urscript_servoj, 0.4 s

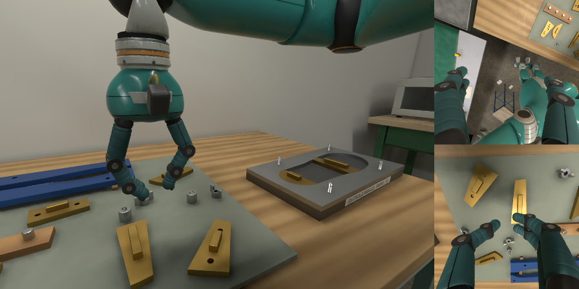R joints 78 65 -60 115 88 -92 -6, 418 -195 941, 0 1 -100, 29 96 1, 21, tips 0 -19 145, 12 18 146, -12 19 147. L joints 169 87 -118 93 -48 115 -52, 327 330 1317, 0 0 -100, 0 -100 0, 126, tips 0 75 145, 12 -74 147, -12 -74 147. Torso joints 472. Base. Head -46 16. Camera 173 -67 1070, 67 -69 -28, -72 -70 0
servoj([1.3572, 1.1279, -1.0488, 2.0143, 1.5366, -1.6015, -0.1032]) # right
rq_move(213) # right
set_thumb([0.000, -0.019, 0.145]) # right
set_index([0.012, 0.018, 0.146]) # right
set_middle([-0.012, 0.019, 0.147]) # right
servoj([2.9457, 1.5143, -2.0630, 1.6295, -0.8352, 2.0111, -0.9127]) # left
rq_move(0) # left
set_thumb([0.000, 0.075, 0.145]) # left
set_index([0.012, -0.074, 0.147]) # left
set_middle([-0.012, -0.074, 0.147]) # left
set_torso([0.472])
set_base([0.000, 0.000, 0.0000])
set_head([-0.7993, 0.2803])

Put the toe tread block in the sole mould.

servoj([1.4985, 0.7580, -1.1094, 1.7727, 1.4758, -1.6655, 0.0479]) # right
set_thumb([0.000, -0.020, 0.145]) # right
servoj([2.9475, 1.5156, -2.0623, 1.6297, -0.8349, 2.0123, -0.9120]) # left
set_base([0.000, 0.000, -0.0001])
